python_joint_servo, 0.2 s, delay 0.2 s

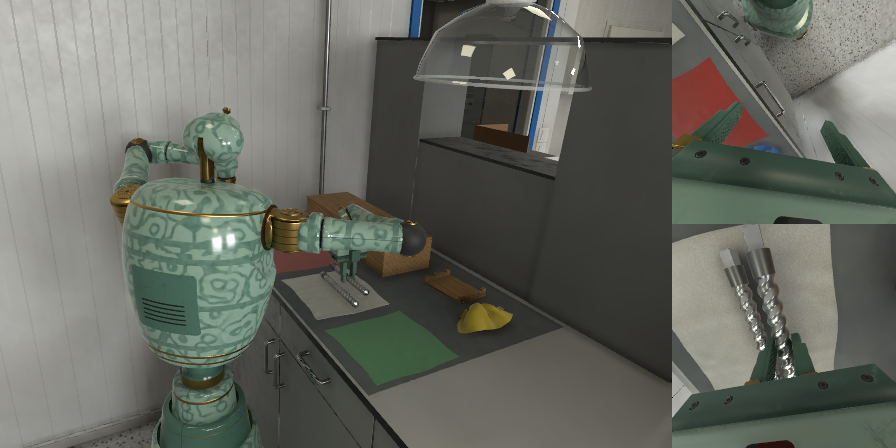R joints 96 79 -97 131 -127 101 -24, 353 -338 943, -1 0 -100, 70 -72 -1, 22. L joints 119 36 -98 119 -105 104 -131, 394 122 1070, 0 0 -100, 0 100 0, 110. Torso joints 317. Base. Camera -1015 -658 1644, 91 25 -34, 28 -96 5
right.servo_j([1.671, 1.385, -1.697, 2.280, -2.220, 1.764, -0.418])
right.gripper.move(0.022)
left.servo_j([2.084, 0.630, -1.714, 2.079, -1.833, 1.807, -2.289])
left.gripper.move(0.110)
torso.move(0.317)
base.move(0.000, 0.000, 0.000)

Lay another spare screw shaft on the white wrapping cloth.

right.servo_j([1.666, 1.383, -1.697, 2.279, -2.221, 1.760, -0.415])
right.gripper.move(0.012)
left.servo_j([2.083, 0.631, -1.715, 2.080, -1.833, 1.807, -2.289])
